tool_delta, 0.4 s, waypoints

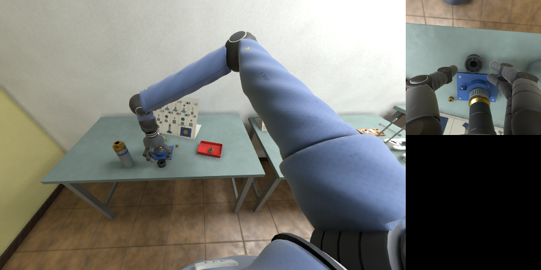R -257 632 517, 1 100 0, -100 1 -4, 67, tips 0 -46 176, 15 44 178, -15 44 178. Base. Head -16 41. Camera 706, 0 66 75, 100 0 0

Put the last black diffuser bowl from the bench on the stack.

R500499514500500500493t500505500i500495500m500495500 B500500500 E501500
